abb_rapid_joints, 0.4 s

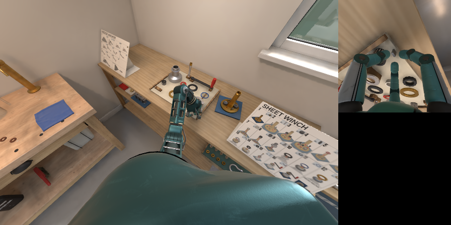R joints 30 32 85 -48 -106 -100, 457 -322 54, 8 -16 -98, 58 81 -9, 23, tips 0 -20 153, 17 10 152, -17 10 152. Torso joints 621. Base. Camera 97 -24 704, 53 -19 -83, -33 -94 0
MoveAbsJ [29.6,32.1,85.4,-48.1,-106.2,-100.0], vmax, fine, tool0;
g_MoveTo 22.8;
Set_thumb [0.0,-19.9,152.6];
Set_index [17.0,9.8,152.1];
Set_middle [-16.9,9.7,152.3];
Set_torso [620.9];
Set_base [0.0,0.0,0.0];

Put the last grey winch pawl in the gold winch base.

MoveAbsJ [29.2,31.1,81.8,-47.9,-103.5,-96.6], vmax, fine, tool0;
g_MoveTo 23.1;
Set_thumb [0.0,-20.0,152.3];
Set_index [17.6,9.6,152.3];
Set_middle [-17.0,10.0,152.6];
